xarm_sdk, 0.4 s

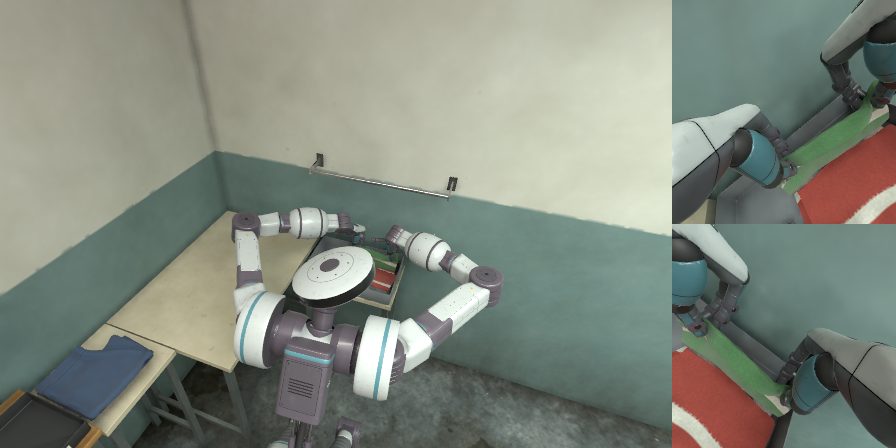R 857 -124 849, 2 1 -100, 100 3 2, 5, tips 11 43 152, 29 65 154, 7 71 155. L 878 51 852, 3 -1 -100, -97 25 -3, 1, tips 29 -44 153, 30 -69 155, 6 -62 153. Base. Camera -584 -245 2093, 77 22 -59, 28 -96 1
right.set_servo_cartesian([856.5, -124.5, 848.6, 178.7, -0.3, 91.9])
right.set_gripper_position(34)
right.move_thumb(11.1, 42.9, 152.4)
right.move_index(28.7, 65.2, 153.9)
right.move_middle(6.6, 71.0, 155.0)
left.set_servo_cartesian([878.0, 51.1, 851.5, -178.0, 0.2, -104.5])
left.set_gripper_position(10)
left.move_thumb(29.3, -44.0, 153.4)
left.move_index(30.0, -69.3, 155.3)
left.move_middle(6.1, -62.3, 152.8)
base.move(0.0, 0.0, 0.0)

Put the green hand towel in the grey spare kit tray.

right.set_servo_cartesian([831.7, -125.2, 822.5, 176.3, 0.5, 91.4])
right.set_gripper_position(0)
right.move_thumb(25.1, 79.9, 136.9)
right.move_index(29.0, 44.3, 144.1)
right.move_middle(6.8, 56.8, 148.2)
left.set_servo_cartesian([852.9, 54.7, 825.4, -175.8, 0.4, -104.3])
left.set_gripper_position(0)
left.move_thumb(26.2, -80.6, 137.3)
left.move_index(28.6, -42.9, 143.3)
left.move_middle(6.8, -53.8, 147.8)
